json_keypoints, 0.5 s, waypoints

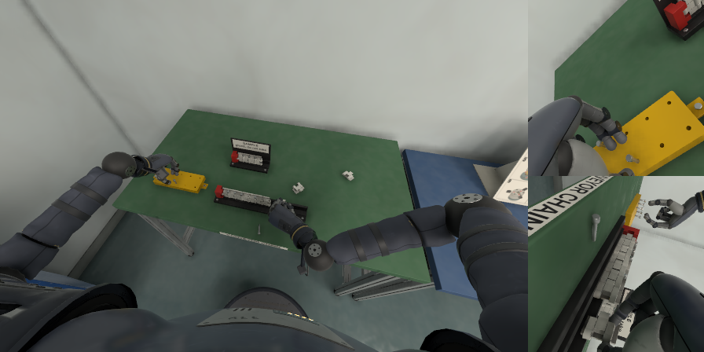R 443 -19 59, 90 -7 -42, 9 100 3, 11, tips 16 27 125, 15 63 126, 7 44 66, -10 41 59, -21 41 53. L 508 402 65, 3 4 -100, -99 12 -2, 27, tips 15 -26 124, 24 -67 125, 7 -68 126, -10 -40 66, -21 -39 59. Base. Head 7 54. Camera 123 9 650, 59 7 -81, 12 -99 0
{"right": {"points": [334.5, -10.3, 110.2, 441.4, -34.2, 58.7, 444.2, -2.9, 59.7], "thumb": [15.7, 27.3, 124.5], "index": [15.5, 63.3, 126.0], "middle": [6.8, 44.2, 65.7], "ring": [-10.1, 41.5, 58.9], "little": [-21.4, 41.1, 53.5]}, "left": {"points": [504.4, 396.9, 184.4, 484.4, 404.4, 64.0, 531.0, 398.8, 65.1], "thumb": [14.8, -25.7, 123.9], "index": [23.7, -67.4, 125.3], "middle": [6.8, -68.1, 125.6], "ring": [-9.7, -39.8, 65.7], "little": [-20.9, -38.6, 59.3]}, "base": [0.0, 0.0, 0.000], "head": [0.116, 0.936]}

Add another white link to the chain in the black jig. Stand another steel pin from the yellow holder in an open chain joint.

{"right": {"points": [338.7, -10.9, 105.4, 443.9, -28.7, 49.6, 445.7, -8.8, 50.3], "thumb": [15.8, 32.2, 123.4], "index": [16.1, 57.1, 124.6], "middle": [6.7, 44.2, 65.0], "ring": [-10.2, 41.4, 58.9], "little": [-21.0, 41.1, 53.6]}, "left": {"points": [504.4, 397.1, 184.7, 484.4, 404.7, 64.3, 530.9, 399.1, 65.4], "thumb": [14.8, -25.8, 123.9], "index": [23.4, -68.0, 125.0], "middle": [6.8, -67.9, 125.5], "ring": [-9.8, -39.9, 65.4], "little": [-20.5, -38.7, 59.4]}}
